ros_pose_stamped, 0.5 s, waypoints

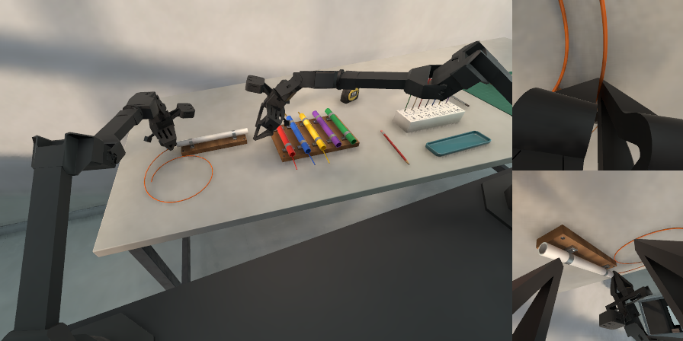R 544 29 91, 26 59 -77, -91 40 0, 66. L 658 305 31, 20 -1 -98, 95 23 20, 1. Camera -59 187 524, 70 -16 -70, -31 -95 -9
right_pose: {position: {x: 0.5440, y: 0.0291, z: 0.0915}, orientation: {x: -0.513, y: 0.789, z: 0.187, w: 0.284}}
right_gripper: {position: 0.0660}
left_pose: {position: {x: 0.6579, y: 0.3050, z: 0.0313}, orientation: {x: 0.619, y: 0.779, z: 0.059, w: 0.083}}
left_gripper: {position: 0.0005}

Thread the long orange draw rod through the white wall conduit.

right_pose: {position: {x: 0.5438, y: 0.0289, z: 0.0917}, orientation: {x: -0.513, y: 0.789, z: 0.187, w: 0.283}}
left_pose: {position: {x: 0.6584, y: 0.3046, z: 0.0314}, orientation: {x: 0.620, y: 0.778, z: 0.059, w: 0.085}}
left_gripper: {position: 0.0305}
